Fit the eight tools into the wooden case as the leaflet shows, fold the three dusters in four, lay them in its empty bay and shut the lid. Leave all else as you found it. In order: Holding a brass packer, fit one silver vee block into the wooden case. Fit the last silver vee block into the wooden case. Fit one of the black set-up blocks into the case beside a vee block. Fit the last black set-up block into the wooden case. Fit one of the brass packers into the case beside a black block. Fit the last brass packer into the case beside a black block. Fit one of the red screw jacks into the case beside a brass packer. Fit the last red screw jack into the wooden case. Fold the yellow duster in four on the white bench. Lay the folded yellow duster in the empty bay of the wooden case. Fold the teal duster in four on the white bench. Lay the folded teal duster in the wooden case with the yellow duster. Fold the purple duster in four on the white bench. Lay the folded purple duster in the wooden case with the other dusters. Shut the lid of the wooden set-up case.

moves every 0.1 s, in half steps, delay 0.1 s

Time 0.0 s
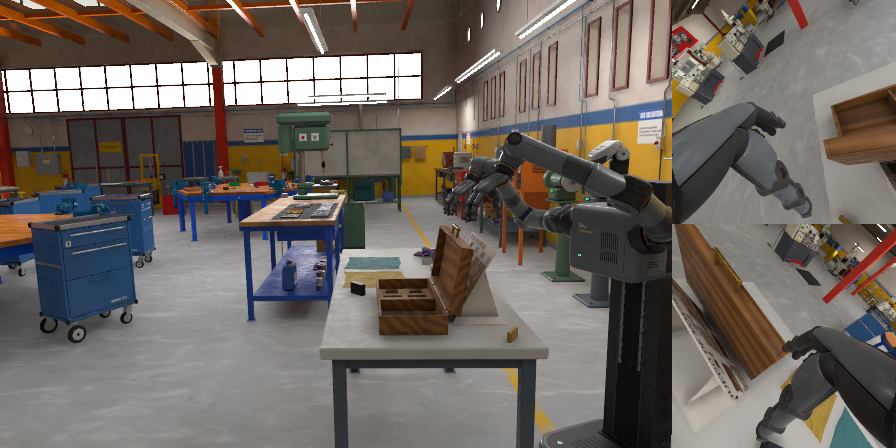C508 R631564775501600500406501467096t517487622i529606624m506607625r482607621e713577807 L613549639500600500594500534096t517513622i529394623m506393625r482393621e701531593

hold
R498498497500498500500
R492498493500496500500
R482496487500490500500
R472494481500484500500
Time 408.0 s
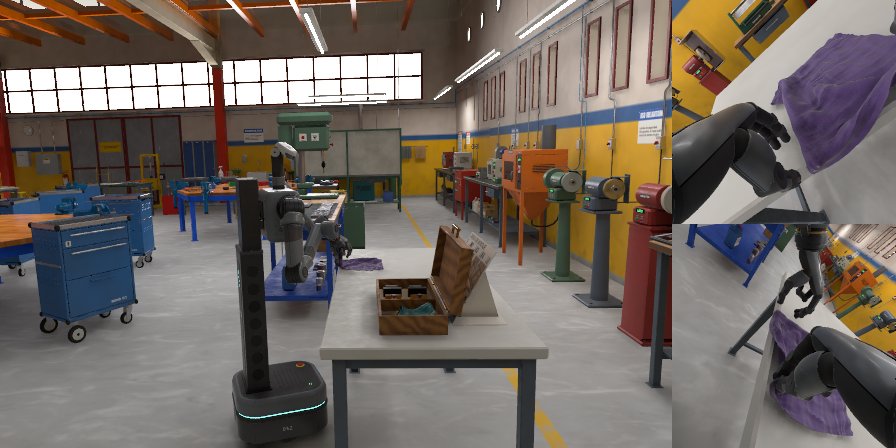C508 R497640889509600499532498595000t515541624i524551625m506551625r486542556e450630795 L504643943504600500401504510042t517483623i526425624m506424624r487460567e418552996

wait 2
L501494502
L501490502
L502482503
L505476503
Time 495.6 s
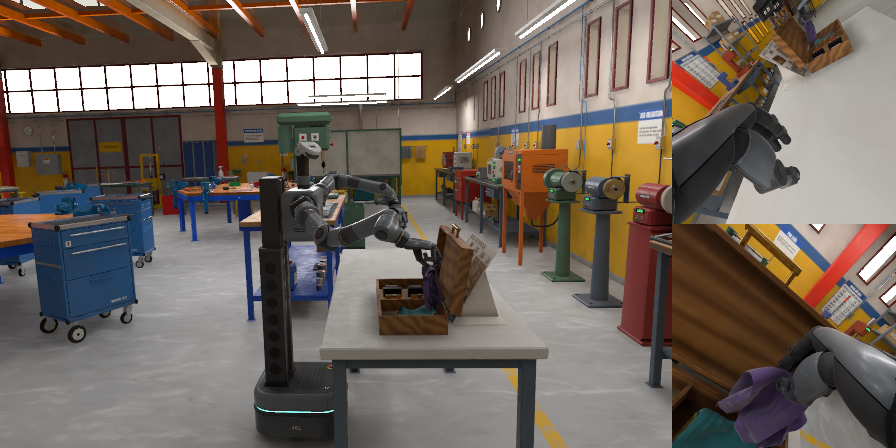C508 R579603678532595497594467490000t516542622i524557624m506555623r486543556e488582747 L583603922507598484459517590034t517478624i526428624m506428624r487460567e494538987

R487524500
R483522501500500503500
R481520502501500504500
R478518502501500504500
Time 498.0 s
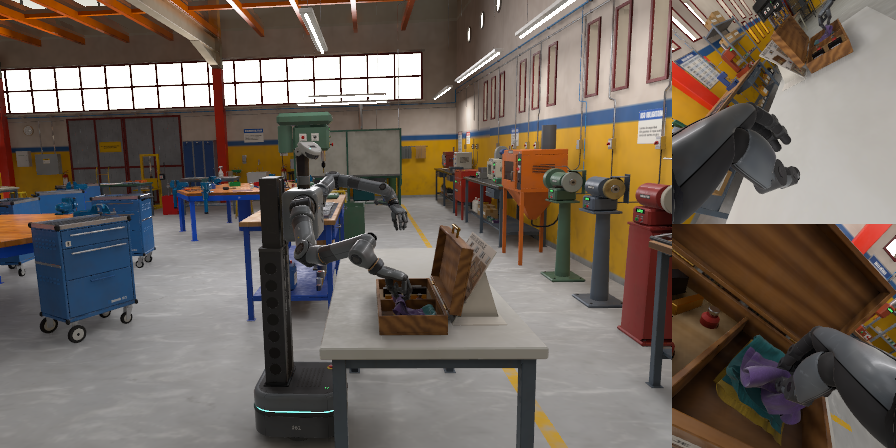C508 R551629679518598499598481490000t516542622i524557624m506555623r486543556e466599749 L583603922507598484459517590034t517478624i526428624m506428624r487460567e494538987

R487514500500500497500
R490510500500500497500
R494508502
R496504501
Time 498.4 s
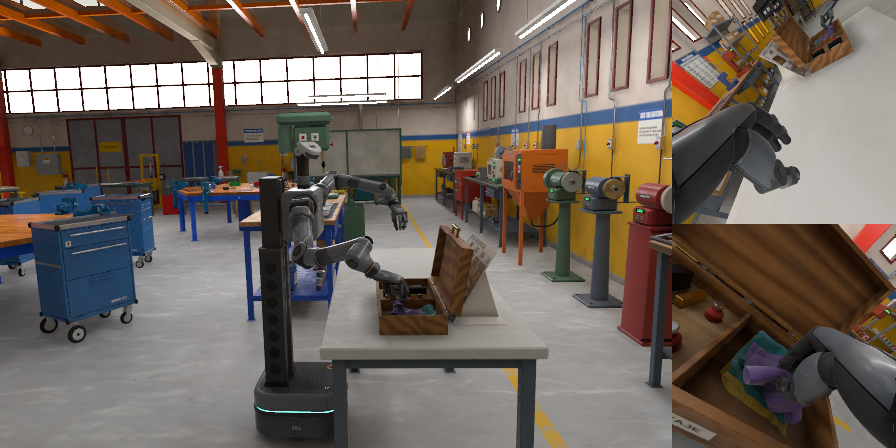C508 R549632680520598498597480490000t516542622i524557624m506555623r486543556e464601750 L583603922507598484459517590034t517478624i526428624m506428624r487460567e494538987

hold
hold
hold
R500500500500500503500
R497502500499500506500
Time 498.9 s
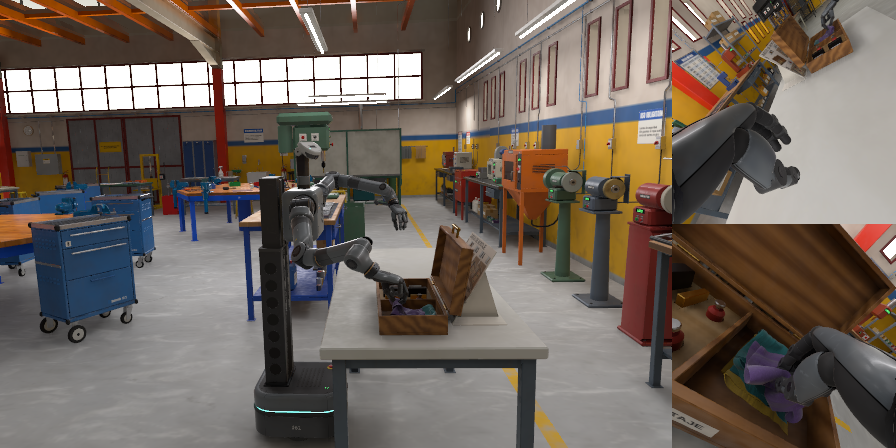C508 R548633680520598498597480490000t516542622i524557624m506555623r486543556e463601751 L583603922507598484459517590034t517478624i526428624m506428624r487460567e494538987

R496504501500500510500
R493506501503500513500
R493506501501500514500t502512495i499492497m500495497r500499502
R492506499501500514500t501498500i500501499m500503500r500498506
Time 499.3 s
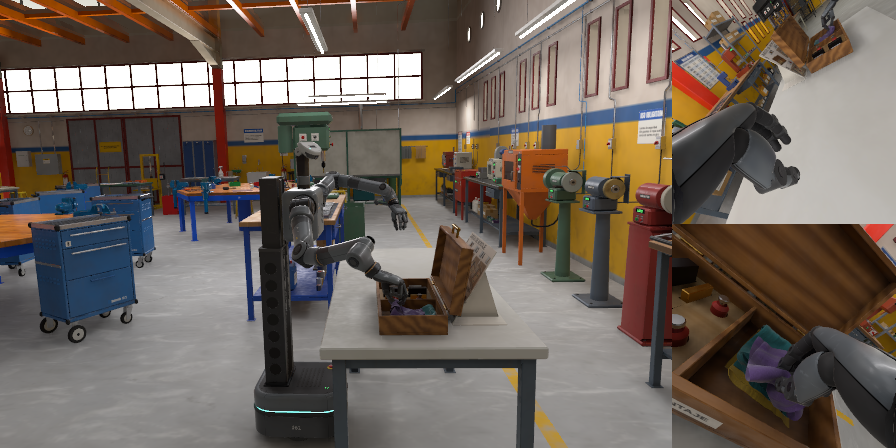C508 R547634680512599499599488490000t516542622i524557625m506555623r486543556e464600750 L583603922507598484459517590034t517478624i526428624m506428624r487460567e494538987

Rt501488502i501507500m500509501r500499506
R498500501501500504500t500486502i501508500m500509501r500499506
R500500503501500504500t500487502i501508501m500507501r500499505
Rt500495500i500503500
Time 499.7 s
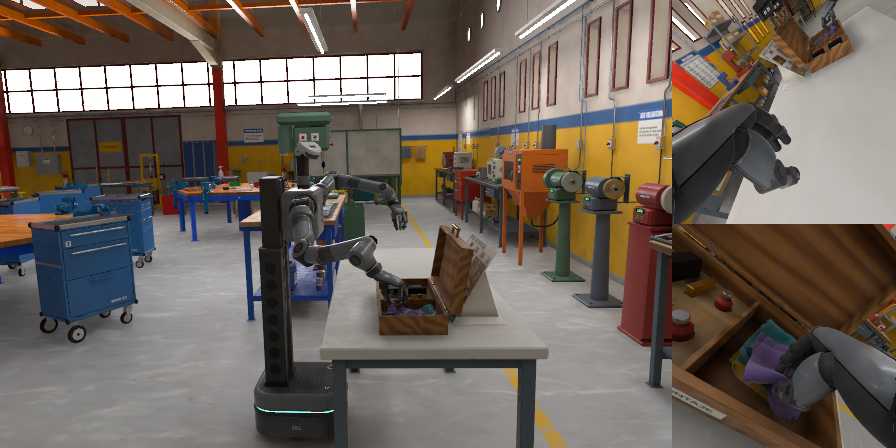C508 R546634680506600500599494490019t517529624i525565625m506565624r487540564e465598749 L583603922507598484459517590034t517478624i526428624m506428624r487460567e494538987

Rt500499500
R500498500498500501500i500499500
R500498500500500503500
Rm500499500
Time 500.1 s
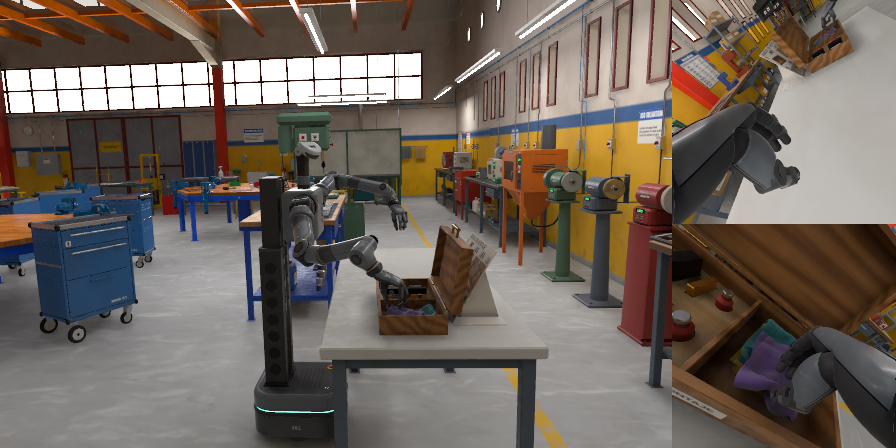C508 R546634680504600500599496490021t517528624i525565625m506566625r487540566e465598748 L583603922507598484459517590034t517478624i526428624m506428624r487460567e494538987

R499498498501500502500
R497496500500500503500
R493494501499500506500
R488492502501500507500
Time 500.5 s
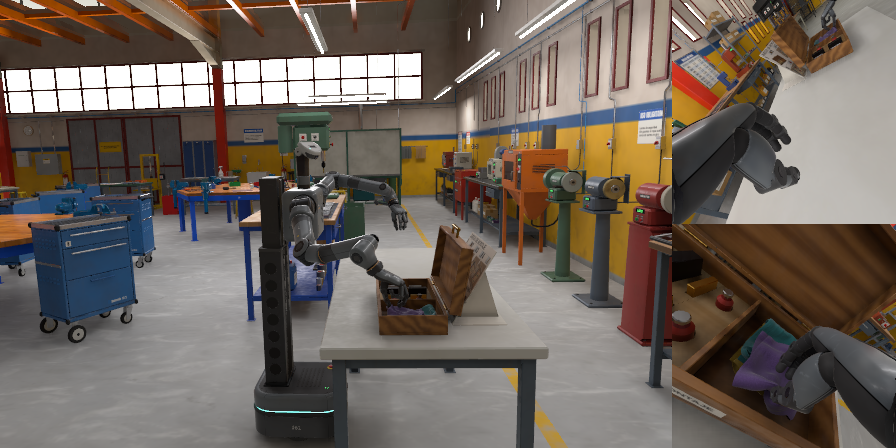C508 R545633680503600500599497490020t517528624i525565625m506565625r487540566e465597748 L583603922507598484459517590034t517478624i526428624m506428624r487460567e494538987

R488488502
R488486502501500504500
R486484501
R484484500
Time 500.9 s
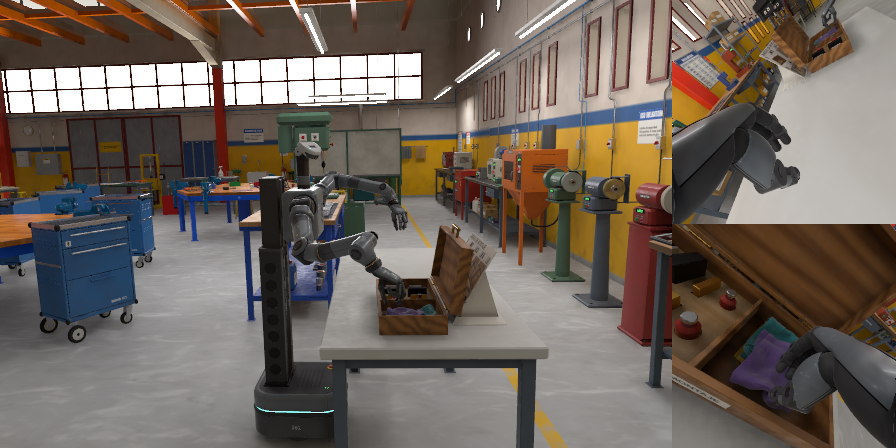C508 R543631680499600500600501490020t517528624i525565625m506565625r487540566e464596747 L583603922507598484459517590034t517478624i526428624m506428624r487460567e494538987

R483484501
R484480502500500497500t500498500i500503500m500503500
R487476503499500496500t500497500
R488470504499500496500m500503500
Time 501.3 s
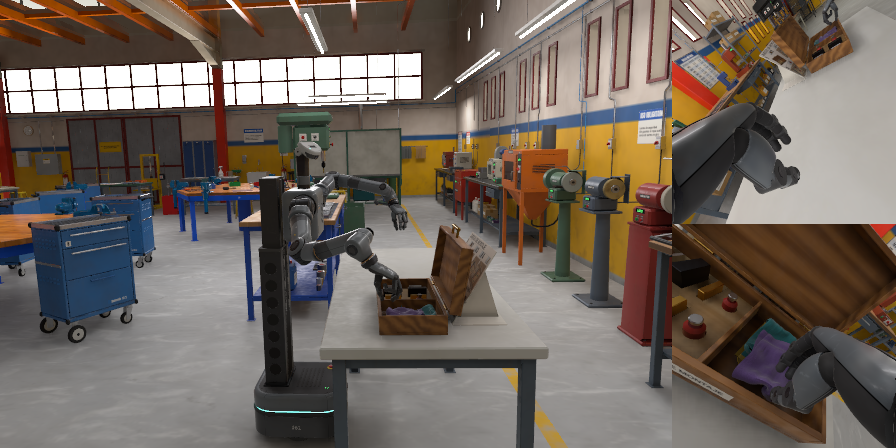C508 R539627680500600500600500490022t517527624i525566625m506566625r487540566e461596747 L583603922507598484459517590034t517478624i526428624m506428624r487460567e494538987

R491464505499500493500
R492458506499500493500
R492458506499500493500
R494460505499500493500
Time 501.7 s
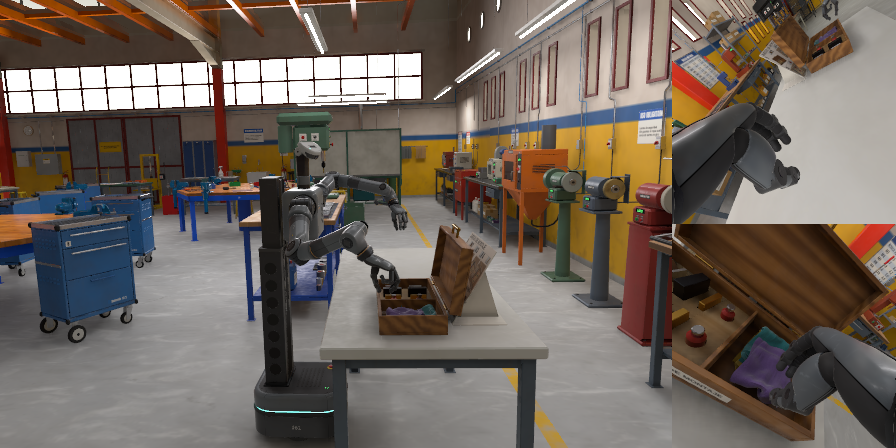C508 R538619681505600499599495490026t517525624i525568625m506568625r487540566e458596747 L583603922507598484459517590034t517478624i526428624m506428624r487460567e494538987

R495470504501500494500
R497480502
R498490501
hold
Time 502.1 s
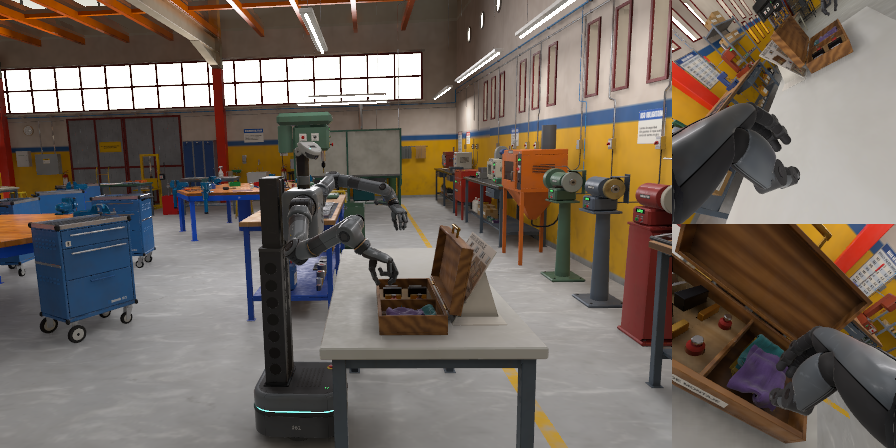C508 R537613682508600499599492490026t517525624i525568625m506568625r487540566e456596747 L583603922507598484459517590034t517478624i526428624m506428624r487460567e494538987

hold
hold
R502492503500500497500t500501500i500499500m500499500
R506482508
R511470514500498497500
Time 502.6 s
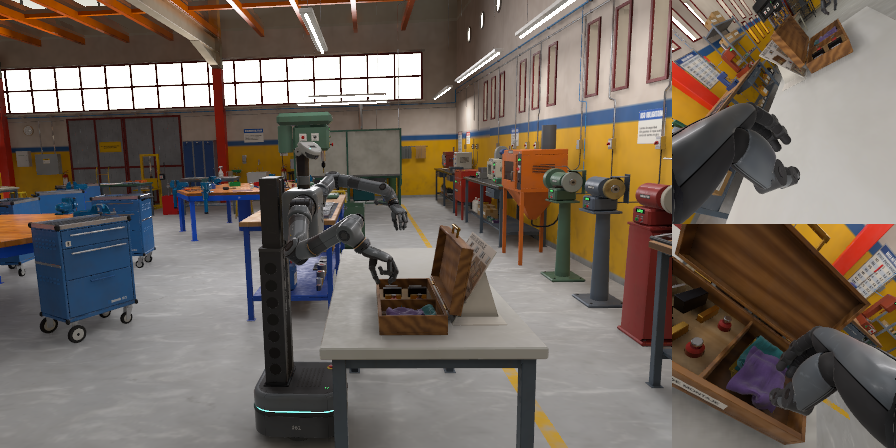C508 R537612682509600499599491490025t517526624i525568625m506568625r487540566e456596747 L583603922507598484459517590034t517478624i526428624m506428624r487460567e494538987

R517456518499498496500
R522440524499498496500
R525430528501500494500
R531424529499500493500
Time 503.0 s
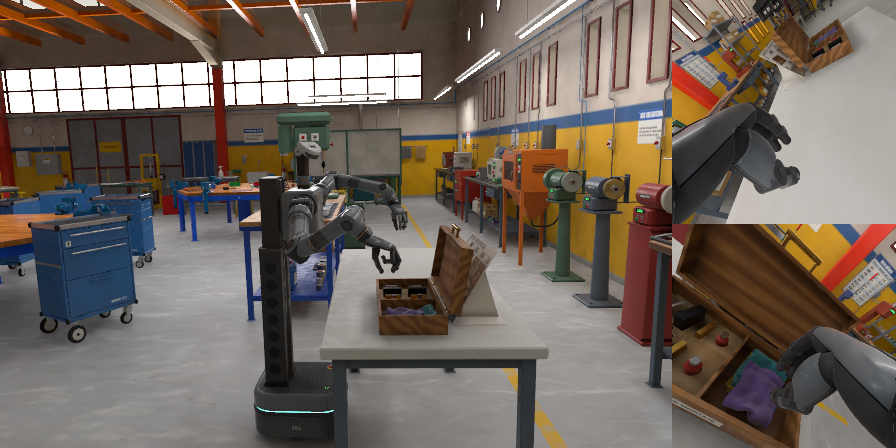C508 R541601687512599499599488491024t517526624i525567625m506567625r487540566e458594746 L583603922507599484459517590034t517478624i526428624m506428624r487460567e494538987

R534424529499498493500
R541428532499498493500
R546432529499498493500
R555436528501498494500
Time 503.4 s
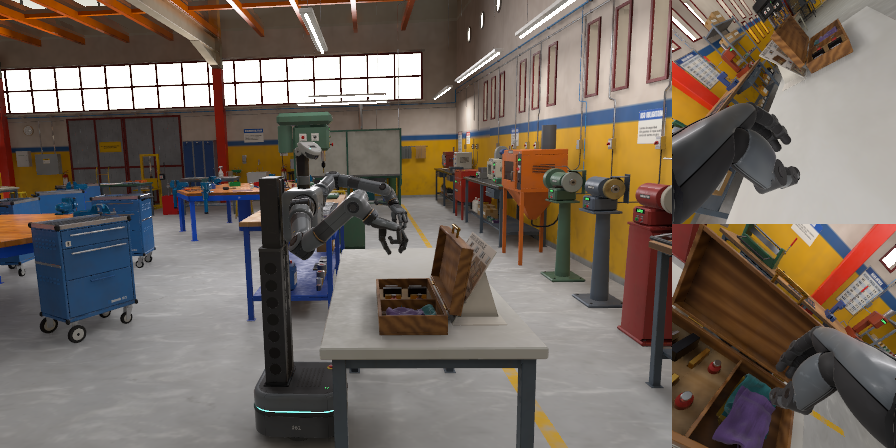C508 R550585693517598498598482492024t517526624i525567625m506567625r487540566e462590744 L583603922507598484459517590034t517478624i526428624m506428624r487460567e494538987

R560438527501498494500
R562440527499500493500
R564444526499500493500
R564444526
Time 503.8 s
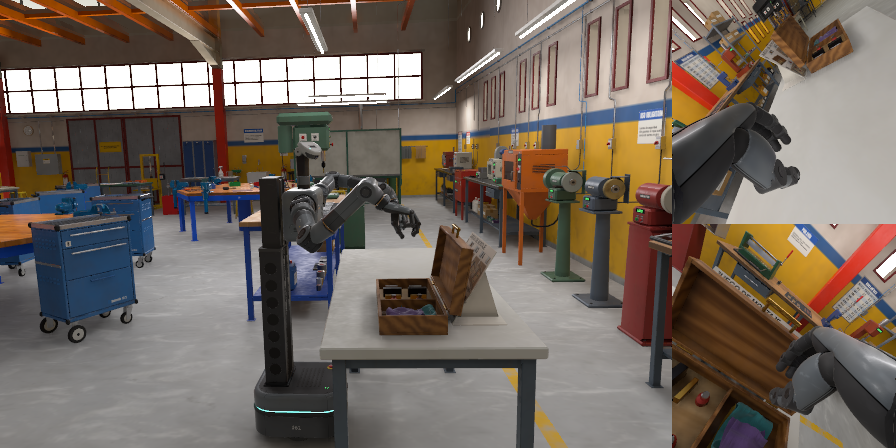C508 R565571699522598499597478493024t517526624i525567625m506567625r487540566e473580742 L583603922507599484459517590034t517478624i526428624m506428624r487460567e494538987

R564448523499498496500
R565454520499500493500
R563464519
R564474516500500497500
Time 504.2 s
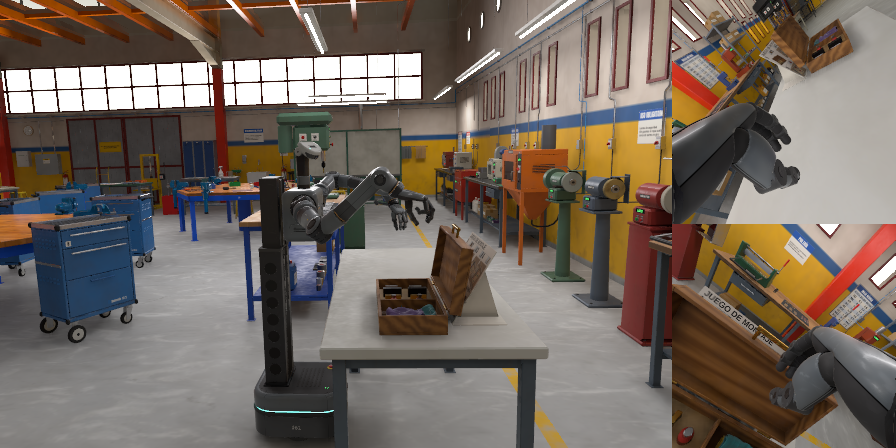C508 R579561704525597498597475493024t517526624i525567625m506567625r487540566e483572742 L583603922507599484459517590034t517478624i526428624m506428624r487460567e494538987

R564482513
R563490511
R563494509
R560496508
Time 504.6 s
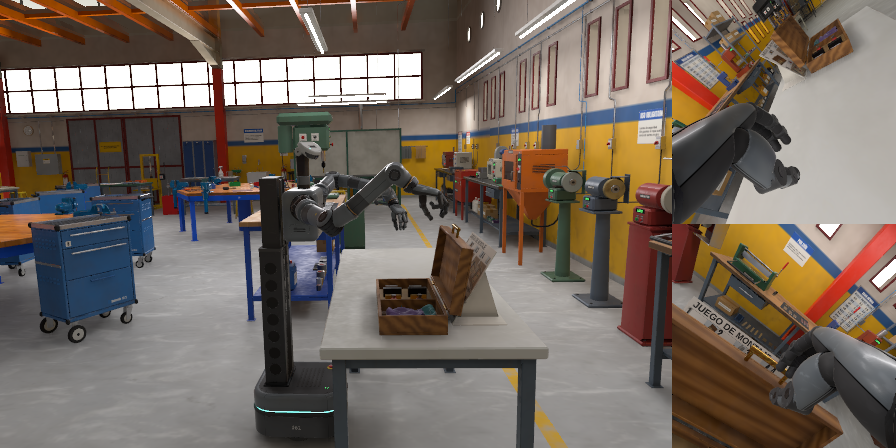C508 R593558706525597499597475494024t517526624i525567625m506567625r487540566e494565746 L583603922507599484459517590034t517478624i526428624m506428624r487460567e494538987

R555500508
R546504507
R539510504499500498500
R527514502
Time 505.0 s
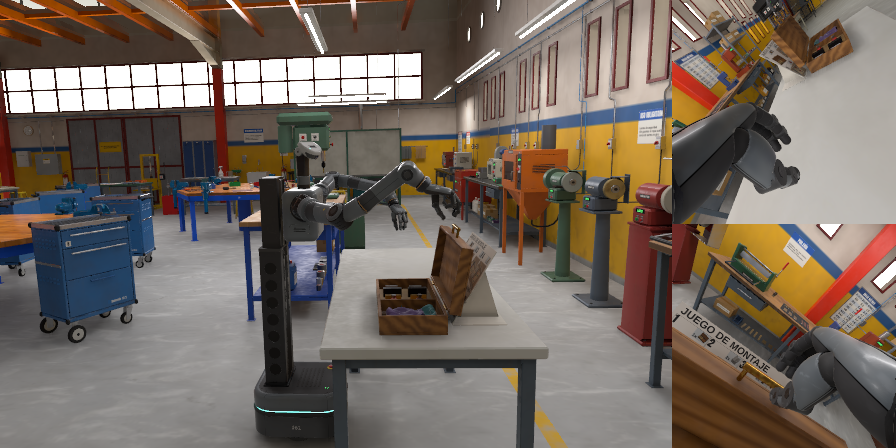C508 R602559708525597499597475494024t517526624i525567625m506567625r487540566e501562750 L583603922507598484459517590034t517478624i526428624m506428624r487460567e494538987

R516514500
R507512499
R503510500
hold
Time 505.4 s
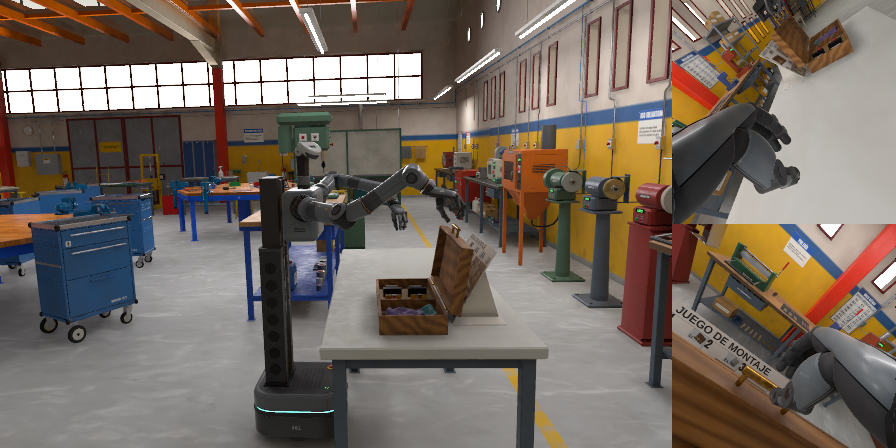C508 R606562708525597498597475494024t517526624i525567625m506567625r487540566e504561752 L583603922507598484459517590034t517478624i526428624m506428624r487460567e494538987

hold
hold
R502504499
R503508498
R505516496
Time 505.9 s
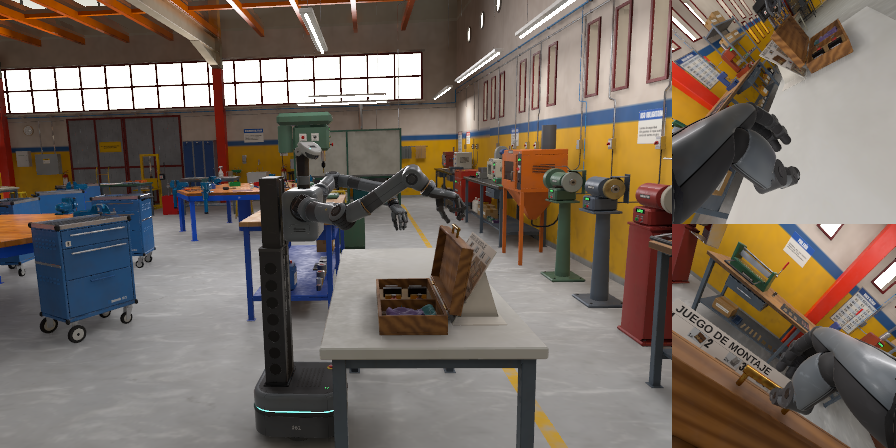C508 R606562708525597498596474494024t517526624i525567625m506567625r487540566e504562752 L583603922507598484459517590034t517478624i526428624m506428624r487460567e494538987

R506520495
R506522495
R506520498
R504518499
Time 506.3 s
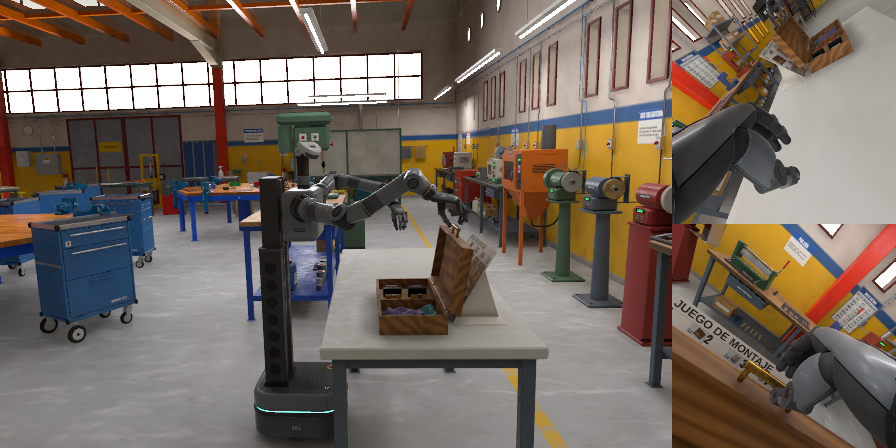C508 R607566707525597498597475494024t517526624i525567625m506567625r487540566e505563752 L583603922507598484459517590034t517478624i526428624m506428624r487460567e494538987

R504516499
R504516499
R504516499
R503510500
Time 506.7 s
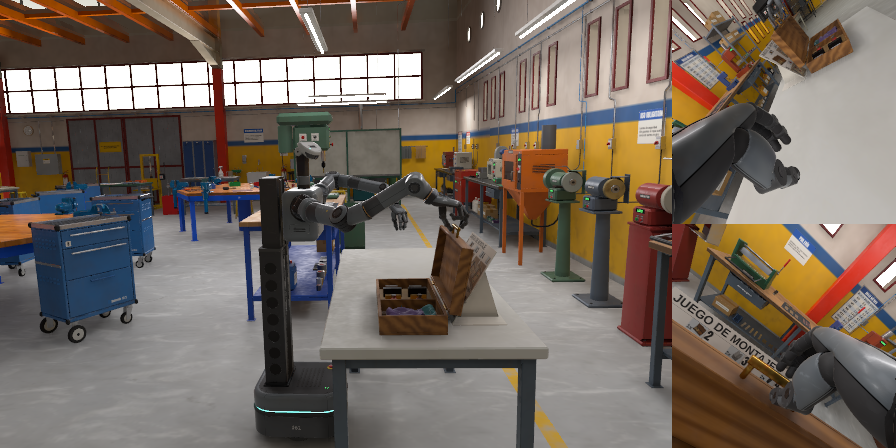C508 R608570707525597498597475494024t517526624i525567625m506567625r487540566e505564752 L583603922507598484459517590034t517478624i526428624m506428624r487460567e494538987

R503506500
hold
hold
hold
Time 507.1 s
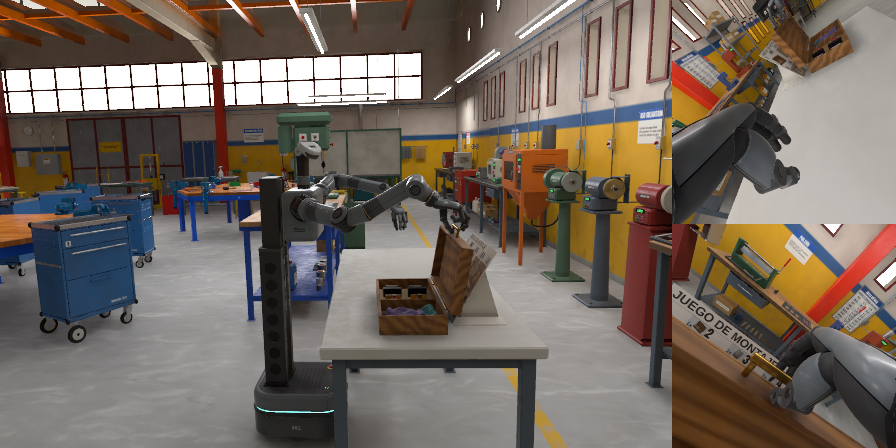C508 R609572707525597498597475494024t517526624i525567625m506567625r487540566e505565753 L583603922507598484459517590034t517478624i526428624m506428624r487460567e494538987

hold
Rt500503500i500498500m500497500
Rt501508498i500496499m500496499
Rt500502500i500498500m500498500
Rt500508498i500496499m500496499
Rt501514496i499493498m500493497r500500497
